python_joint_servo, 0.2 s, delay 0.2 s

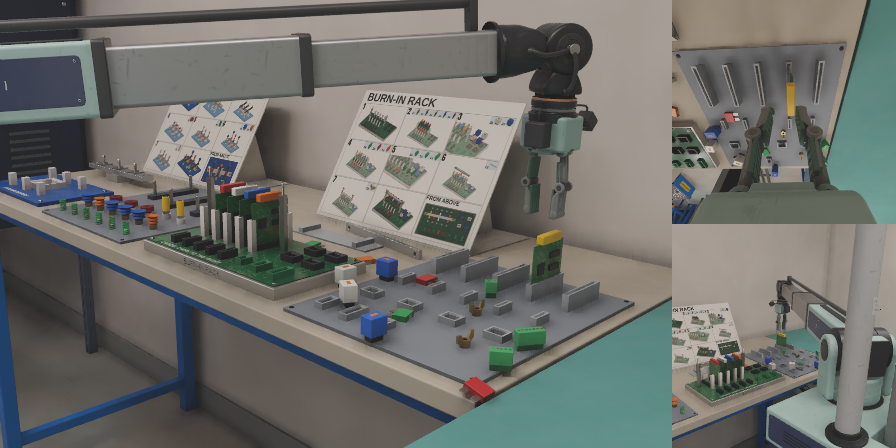R joints 33 93 232 237 1 -94 -32, 831 -495 138, -1 2 -100, 0 -100 -2, 30. Torso joints 679. Base. Camera -149 -1077 390, 67 70 -25, 73 -69 0
arm.servo_j([0.568, 1.627, 0.232, 0.237, 0.013, -1.643, -0.566])
arm.gripper.move(0.030)
torso.move(0.679)
base.move(0.000, 0.000, 0.000)

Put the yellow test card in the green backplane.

arm.servo_j([0.574, 1.619, 0.235, 0.240, 0.010, -1.630, -0.573])
